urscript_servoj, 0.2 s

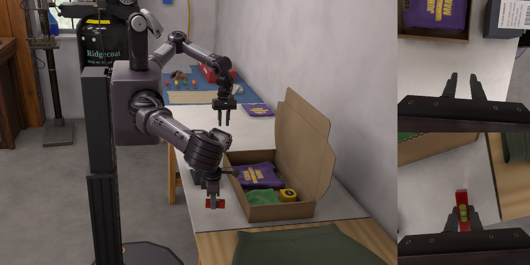R joints 92 65 -117 134 -70 -20 166, 319 -232 57, 7 -1 -100, -18 -98 0, 19. L joints 122 52 -123 113 -69 19 59, 453 212 192, 1 -13 -99, -100 0 -1, 26. Torso joints 736. Base. Camera 47 -1327 902, 16 89 -43, 99 -16 4
servoj([1.6122, 1.1291, -2.0375, 2.3336, -1.2174, -0.3526, 2.9005]) # right
rq_move(210) # right
servoj([2.1350, 0.9001, -2.1517, 1.9669, -1.2016, 0.3285, 1.0383]) # left
rq_move(195) # left
set_torso([0.736])
set_base([0.000, 0.000, 0.0000])

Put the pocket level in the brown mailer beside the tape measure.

servoj([1.6691, 1.1384, -1.9871, 2.3582, -1.2865, -0.2731, 2.9075]) # right
rq_move(233) # right
servoj([2.1346, 0.8997, -2.1518, 1.9661, -1.2014, 0.3286, 1.0380]) # left
set_base([0.000, 0.000, -0.0002])
